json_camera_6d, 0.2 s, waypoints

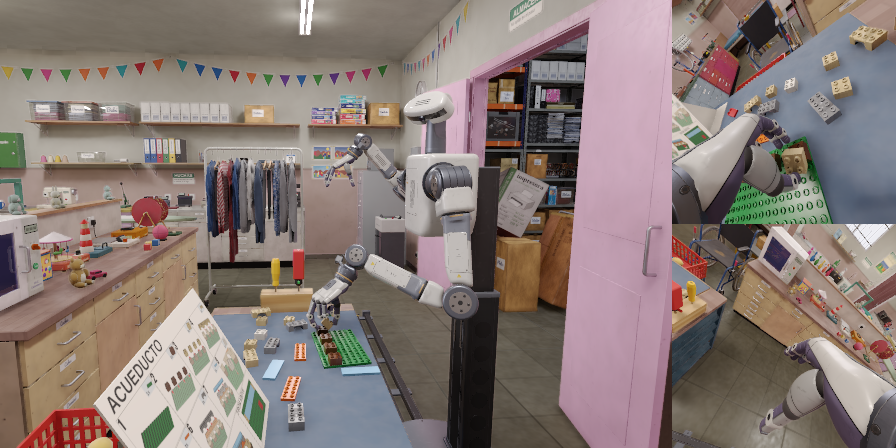R 19 -183 1875, 0 99 13, -100 1 -7, 96, tips 15 -12 123, 21 106 124, 4 106 125, -13 107 122, -28 104 102. L -33 300 1243, 2 99 12, 92 -7 38, 46, tips 16 -15 125, 24 -77 126, 6 -76 126, -10 -40 66, -21 -39 60. Base. Camera 522, 0 -99 -13
{"right": {"position": [0.019, -0.183, 1.875], "rotation": [0.070, 0.133, -0.989, -0.998, 0.006, -0.070], "gripper": 0.096, "thumb": [0.015, -0.012, 0.123], "index": [0.021, 0.106, 0.124], "middle": [0.004, 0.106, 0.125], "ring": [-0.013, 0.107, 0.122], "little": [-0.028, 0.104, 0.102]}, "left": {"position": [-0.033, 0.300, 1.243], "rotation": [-0.383, -0.105, 0.918, 0.924, -0.065, 0.378], "gripper": 0.046, "thumb": [0.016, -0.015, 0.125], "index": [0.024, -0.077, 0.126], "middle": [0.006, -0.076, 0.126], "ring": [-0.010, -0.040, 0.066], "little": [-0.021, -0.039, 0.060]}, "base": [0.000, 0.000, 0.000]}

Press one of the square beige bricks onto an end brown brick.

{"right": {"position": [0.019, -0.182, 1.875], "rotation": [0.071, 0.133, -0.989, -0.998, 0.007, -0.070], "gripper": 0.096, "thumb": [0.015, -0.012, 0.123], "index": [0.021, 0.106, 0.124], "middle": [0.004, 0.106, 0.125], "ring": [-0.013, 0.107, 0.122], "little": [-0.028, 0.104, 0.102]}, "left": {"position": [-0.033, 0.299, 1.243], "rotation": [-0.276, -0.115, 0.954, 0.961, -0.051, 0.272], "gripper": 0.043, "thumb": [0.015, -0.017, 0.125], "index": [0.024, -0.075, 0.126], "middle": [0.006, -0.076, 0.126], "ring": [-0.010, -0.040, 0.066], "little": [-0.021, -0.039, 0.060]}, "base": [0.000, 0.000, 0.000]}
